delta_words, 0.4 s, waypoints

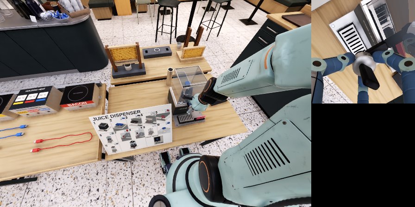R 221 553 296, -4 98 20, 73 -11 68, 32, tips 0 -23 146, 22 12 146, -21 12 145. Base. Camera 739, 0 86 51, 100 0 0

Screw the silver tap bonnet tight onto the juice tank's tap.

R left 1 up 2 tipaway 0 close 2t500499500i501501501m499500500
